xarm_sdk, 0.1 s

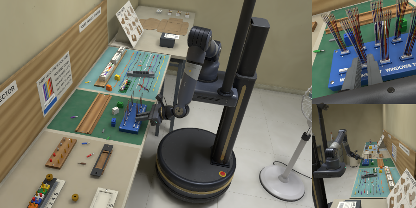R 368 429 48, 91 -3 -41, -1 -100 7, 13. Base. Camera 165 1489 922, 9 -80 -59, -98 -17 8
arm.set_servo_cartesian([368.2, 428.8, 48.0, 170.9, -65.4, 8.0])
arm.set_gripper_position(104)
base.move(0.0, 0.0, 0.0)

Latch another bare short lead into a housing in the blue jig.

arm.set_servo_cartesian([369.1, 430.3, 47.4, 171.0, -65.4, 7.9])
arm.set_gripper_position(1)
base.move(0.0, -0.1, 0.0)
